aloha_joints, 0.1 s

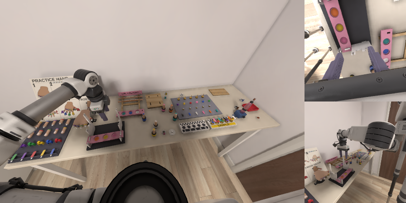R joints -84 102 83 116 75 91 56, 633 175 187, 0 -2 -100, 100 2 0, 56. Torso joints 633. Base. Head -10 45. Camera 250 -14 627, 70 -12 -71, -17 -98 0
[-1.462, 1.783, 1.441, 2.021, 1.311, 1.585, 0.978, 0.51, 0.633, 0.000, 0.000, 0.000, -0.175, 0.784]

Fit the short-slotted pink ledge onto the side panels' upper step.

[-1.286, 1.808, 1.453, 1.911, 1.299, 1.588, 0.926, 0.51, 0.633, 0.000, 0.000, 0.000, -0.175, 0.784]
